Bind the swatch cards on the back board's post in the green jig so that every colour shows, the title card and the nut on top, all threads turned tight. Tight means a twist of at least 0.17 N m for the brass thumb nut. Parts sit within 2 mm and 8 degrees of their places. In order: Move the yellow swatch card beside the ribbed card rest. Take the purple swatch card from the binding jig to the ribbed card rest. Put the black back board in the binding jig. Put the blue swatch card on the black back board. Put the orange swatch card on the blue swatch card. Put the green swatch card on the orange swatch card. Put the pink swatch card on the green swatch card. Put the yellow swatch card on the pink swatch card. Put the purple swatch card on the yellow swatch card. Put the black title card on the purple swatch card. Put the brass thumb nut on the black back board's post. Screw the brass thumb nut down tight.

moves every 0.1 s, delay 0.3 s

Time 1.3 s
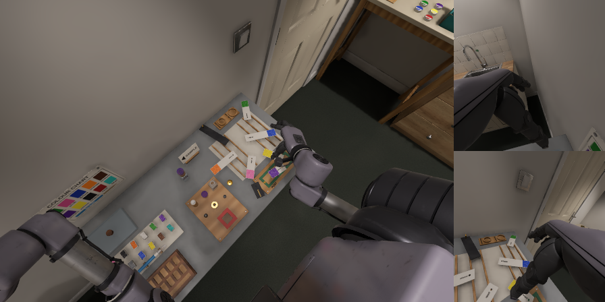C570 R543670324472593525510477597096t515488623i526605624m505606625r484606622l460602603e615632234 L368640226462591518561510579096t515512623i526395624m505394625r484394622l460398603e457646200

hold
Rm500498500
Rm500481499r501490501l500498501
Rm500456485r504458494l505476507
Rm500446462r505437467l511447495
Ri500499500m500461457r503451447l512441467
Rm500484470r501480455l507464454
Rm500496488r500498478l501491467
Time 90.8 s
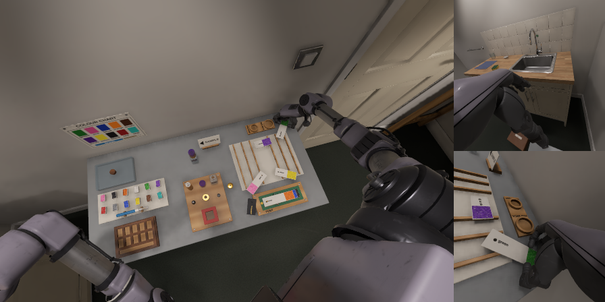C569 R572720370503599486415509551017t515523608i523567608m505543570r489540562l473538556e603627299 L371637226462591518560510579096t515512623i526395624m505394625r484394622l460398603e460643200

R500496500m500500497r500501498l500501498
R500489498500501500500
R500478490501503500500
R499471478501507500500m500501499r500501499l500501499
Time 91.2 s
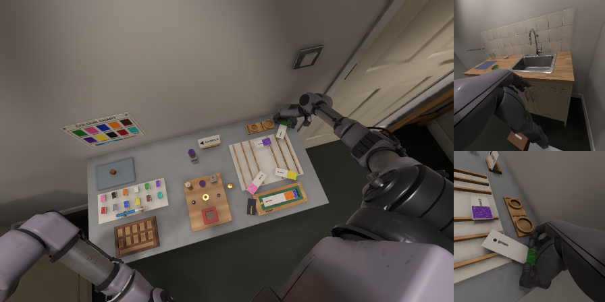C569 R572720370502599486415509551017t515523609i523567609m505543567r489540558l473538554e603627299 L371637226462591518560510579096t515512623i526395624m505394625r484394622l460398603e460644200

R497475461501511500500
R494482449502514501500
R491490441503516502500
R491496439503517502500
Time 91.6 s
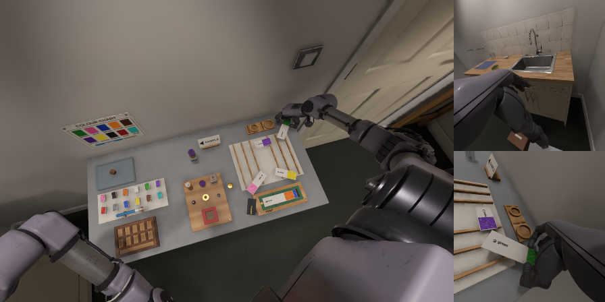C569 R572711365502599487418509557017t515524609i523568609m505544564r488541557l473539552e615620295 L371637226462591518560510579096t515512623i526395624m505394625r484394622l460398603e460643200

R491500439503517501500
R492500435503518500500
R492500430504520500500
R491501430504520500500
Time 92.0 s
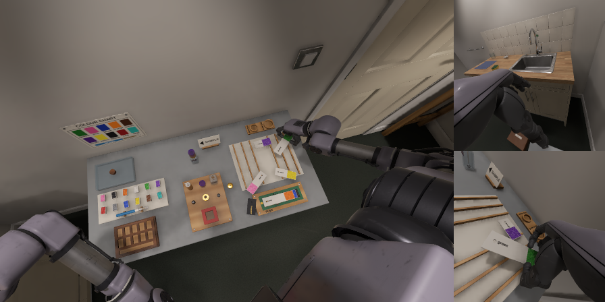C569 R569707342499600491433506574017t515524609i523568609m505544564r488542557l472539552e630613280 L371637226462591518560510579096t515512623i526395624m505394625r484394622l460398603e460643200

R491501431504520500500
R491501432503520499500
R492502432503520499500
R492505437502518499500
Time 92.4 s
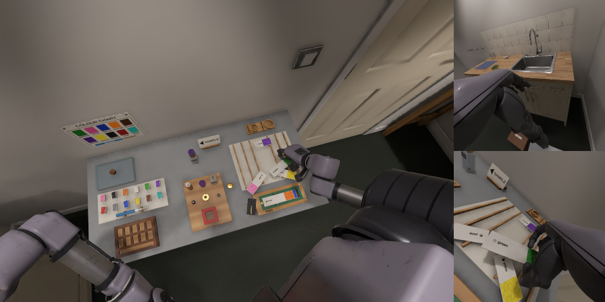C569 R564707313497600497457502590017t515524609i523568609m505544564r488542557l472539552e628619247 L368637229462591518562510578096t515512623i526395624m505394625r484394622l460398603e456644202

R494507448502515499500
R496508468501509499500
R499507486
R500504497500501500500
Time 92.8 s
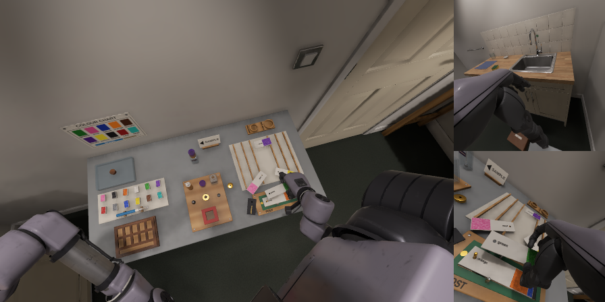C569 R561708287499600501483498599017t515524609i523568609m505544564r488542557l472539552e610621209 L368637229462591518562510578096t515512623i526395624m505394625r484394622l460398603e457644202

R500502499
hold
hold
hold
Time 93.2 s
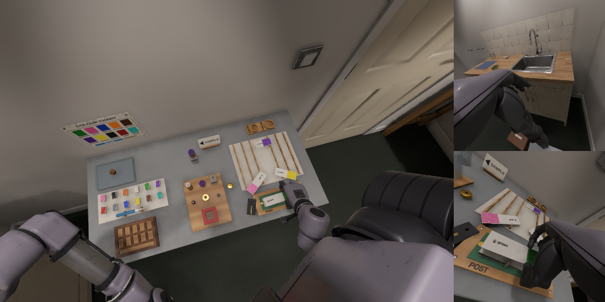C569 R562710282500600503487497599017t515524609i523568609m505544564r488542557l472539552e606619202 L371637226462591518560510579096t515512623i526395624m505394625r484394622l460398603e460644200

R501501500497502500500
R501502500495504500500
R500504500
R500505499
R500506499
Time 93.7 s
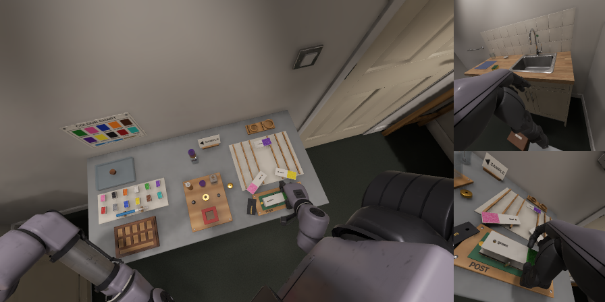C569 R562710282499600501488499599017t515524609i523568609m505544564r488542557l472539552e606619202 L371637226462591518560510579096t515512623i526395624m505394625r484394622l460398603e460643200

R500506500
R500508500
R500509500
R500506500
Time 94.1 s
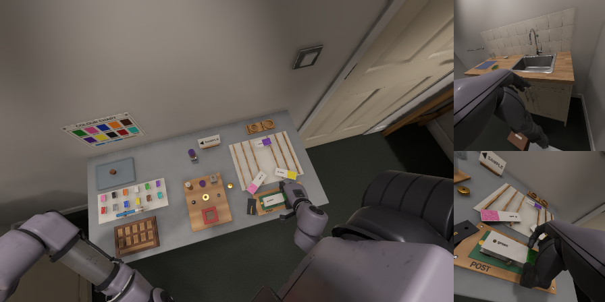C569 R562712281499600498491502600017t515524609i523568609m505544564r488542557l472539552e605621202 L371637226462591518560510579096t515512623i526395624m505394625r484394622l460398603e460643200

R500503500
hold
Rt503511496i499491497m500501499r500501499l500501499
hold
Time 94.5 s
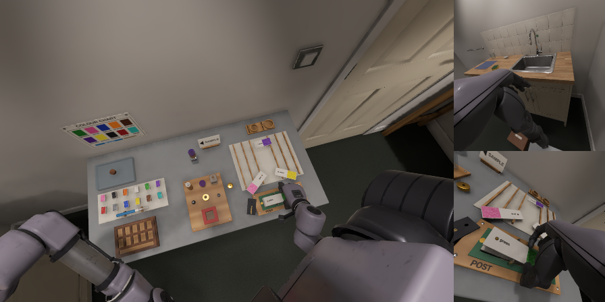C569 R562715281499600498491502600017t515524609i523568609m505544564r488542557l472539552e605622204 L371637226462591518560510579096t515512623i526395624m505394625r484394622l460398603e460644200

hold
R500502500
R500503500
R500504500
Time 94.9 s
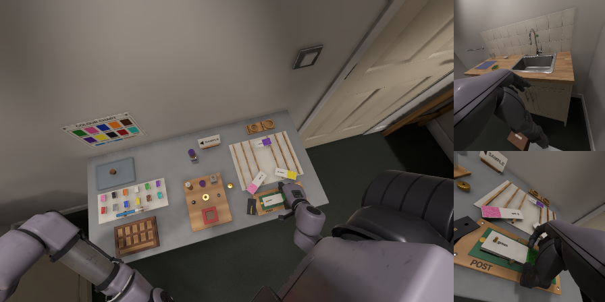C569 R562716281500600498491502600018t515524609i523568610m505545563r488542556l472540551e605622204 L371637226462591518560510579096t515512623i526395624m505394625r484394622l460398603e460643200

hold
hold
R500501500t502508497i499493497
Rt502504498i500496499m500499501r500500501l500499501
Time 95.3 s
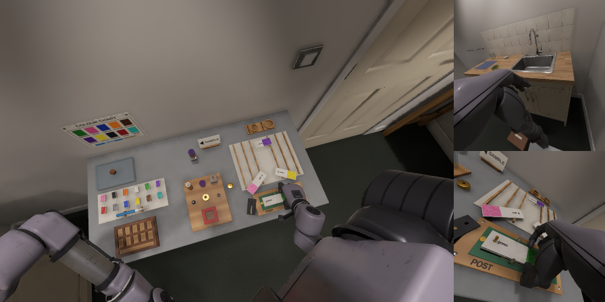C569 R562717281499600498491502600018t515524609i523568610m505545563r488543556l472540551e604622204 L371637226462591518560510579096t515512623i526395624m505394625r484394622l460398603e460643200

Rm500499503r500499503l500499502
Rt502503499i500497499
Rt500501500i500499500m500501500r500500499l500501500
R500502500t500499500i500501500m500501498l500501498
hold
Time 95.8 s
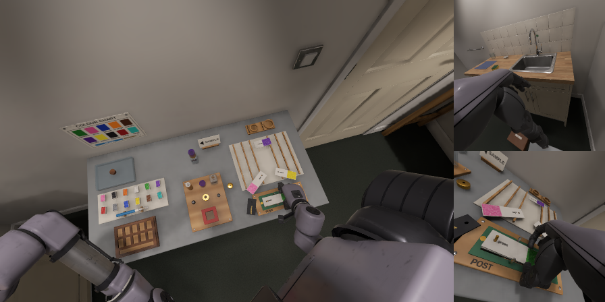C569 R562717281499600498491502600017t515524608i523568610m505544565r488542558l472539552e605623204 L371637226462591518560510579096t515512623i526395624m505394625r484394622l460398603e460643200

Rt500499500l500500499
Rt500498500i500502501
Rt500496500i500505501
Rt500494500i501509501m500499503r500499503l500499503
Rt500496500i501510501m500499505r500499505l500499504
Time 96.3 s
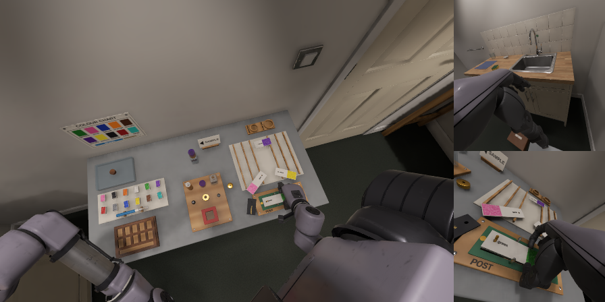C569 R562717281499600498491502600019t515522608i523568609m505545564r488542556l472540551e605623205 L371637226462591518560510579096t515512623i526395624m505394625r484394622l460398603e460644200

Ri500504500m500500506r500499505l500499504
R500497500m500500506r500499506l500499504
R500492500m500499505r500499505l500499504
R500484504499503500500l500499503
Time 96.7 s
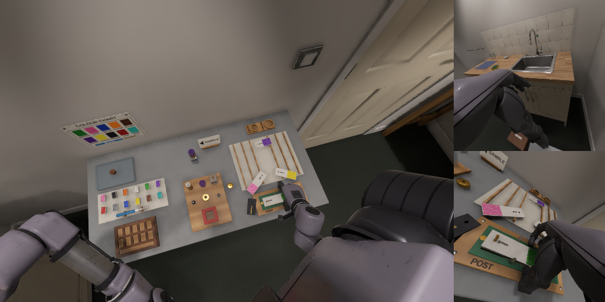C569 R562717281499600498491502600029t515517608i524577610m505544568r488541560l473539554e605623205 L371637226462591518560510579096t515512623i526395624m505394625r484394622l460398603e460643200

R500474513498509501500m500500502l500499502
R499471521498514502500
R499475525497517503500
R500484521497515503500
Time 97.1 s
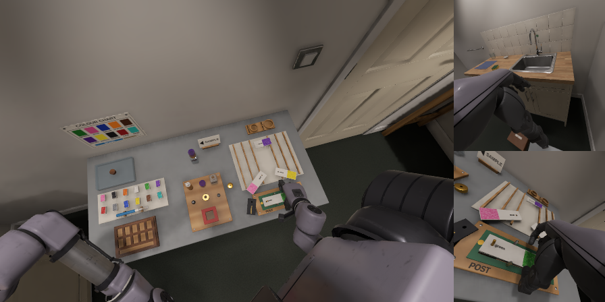C569 R560713282499600497496503600028t515517608i524577610m505543573r489540565l473538559e601622202 L368637229462591518562510578096t515512623i526395624m505394625r484394622l460398603e456644202

R500492512
R500498503
hold
hold
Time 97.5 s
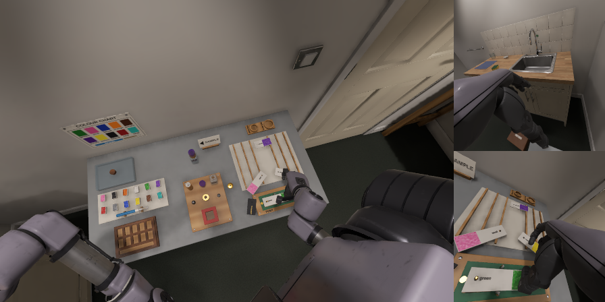C569 R561704291494600494514507599029t515517608i524577610m505544574r489540566l473537559e605624207 L371637226462591518560510579096t515512623i526395624m505394625r484394622l460398603e460644200

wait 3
R500500501 B500501499
R501500502 B500502498
R501500503 B500503497
R501500503 B500504497
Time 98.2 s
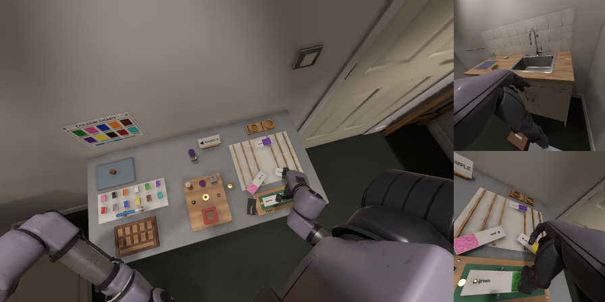C569 R561704291494600494515507599029t515517608i524577610m505544574r489540566l473537559e605625208 L371637226462591518560510579096t515512623i526395624m505394625r484394622l460398603e460643200

R501500504500499500500 B501505496
R501500505 B501506495
R501500506 B501506494
R501500506500499500500 B500507493
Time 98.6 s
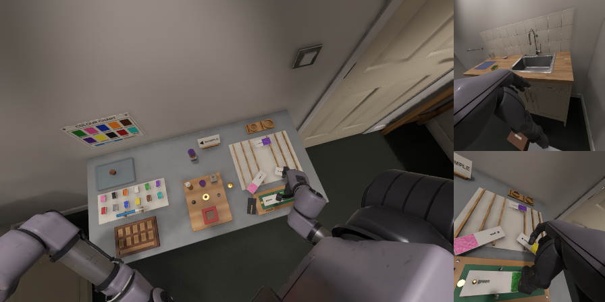C569 R560704292494600494517507598029t515517608i524577610m505544574r489540566l473537559e602625207 L368637229462591518562510578096t515512623i526395624m505394625r484394622l460398603e456644202

R502500506500498500500 B501508492
R502500507500498500500 B501509491
R502500508500498500500 B501510491
R502500509500498499500 B501511490
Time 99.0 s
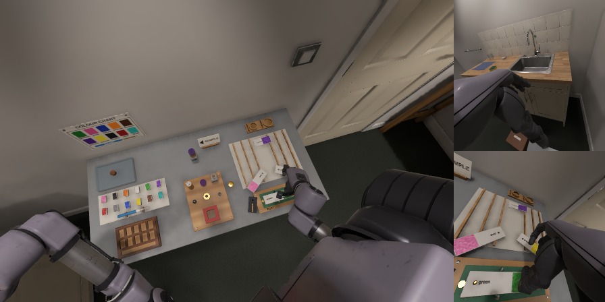C569 R560706294494600494514507599029t515517608i524577610m505544574r489540566l473537559e605629211 L369640228462591518561510579096t515512623i526395624m505394625r484394622l460398603e457646201

R502500509500498499500 B501511490
R502500511500498500500 B501512489
R503500511500498500500 B501512489
R502500511500497500500 B502513488
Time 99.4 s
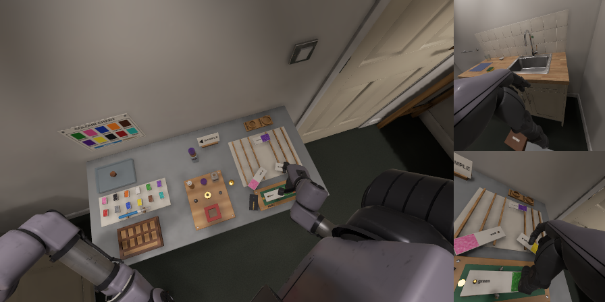C569 R561704297495600494511507599029t515517608i524577610m505544574r489540566l473537559e608627215 L368637228462591518561510578096t515512623i526395624m505394625r484394622l460398603e456644201

R501500511500497500500 B502513487
R502500512501497500500 B502514486
R503500512500498500500 B502515486
R502500513500497500500 B502516486
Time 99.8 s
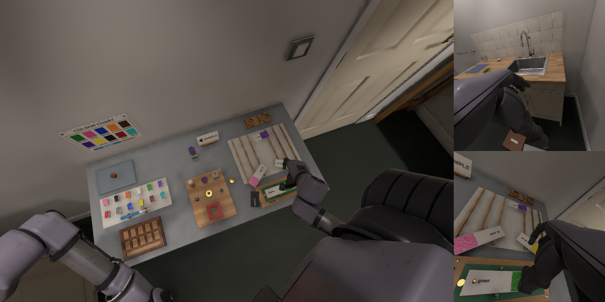C568 R558706305495600494509507599029t515517608i524577610m505544574r489540566l473537559e607629224 L364639231462591518562510578096t515512623i526395624m505394625r484394622l460398603e452645205

R501499514500497500500 B501516486
R502500514500497500500 B501516485
R502500514500497500500 B502516484
R501500515501497500500 B502517484
